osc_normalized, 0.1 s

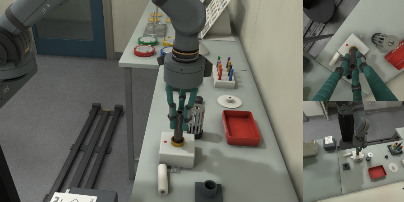R 623 17 123, 0 0 -100, 9 100 0, 23. Base. Camera 619 -633 613, -10 83 -54, 99 12 1

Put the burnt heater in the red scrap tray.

[0.000, 0.000, 0.101, 0.000, 0.000, 0.000, 0.81, 0.000, 0.000, 0.000]
